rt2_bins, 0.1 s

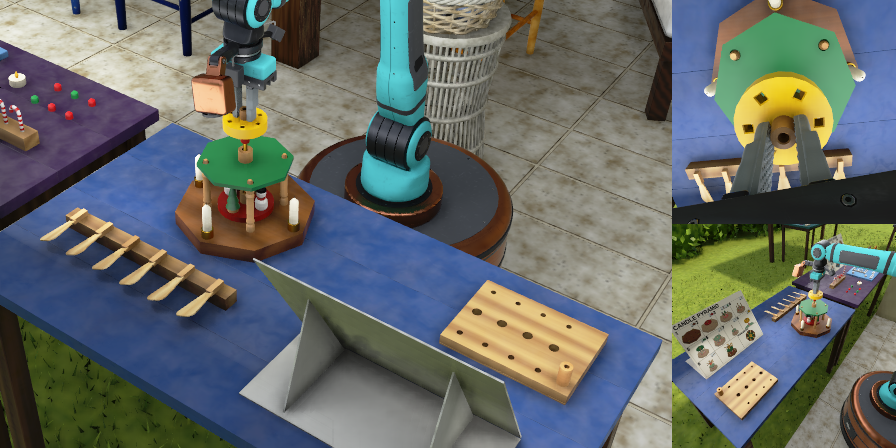R 701 1 251, 0 0 -100, -10 99 0, 19. Camera 1942 958 1230, -67 -40 -62, -54 84 5

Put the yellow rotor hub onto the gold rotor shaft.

0 128 128 126 128 128 128 255
